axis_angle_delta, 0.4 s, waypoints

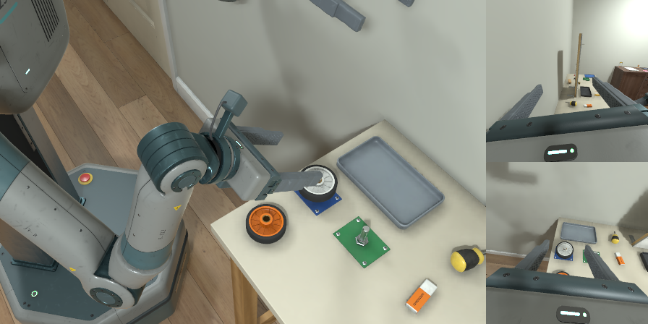R 601 -128 967, 56 56 -61, 71 -70 0, 90. L 707 64 1129, 78 -63 -9, -61 -78 18, 128. Camera 614 -619 1619, -12 58 -81, 98 18 -1

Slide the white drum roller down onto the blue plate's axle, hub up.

right position: 4.5 4.5 -7.5; rotation: -0.63 0.75 -0.20 2.1; gripper: 2.8
left rotation: 0.18 -0.98 -0.12 0.1
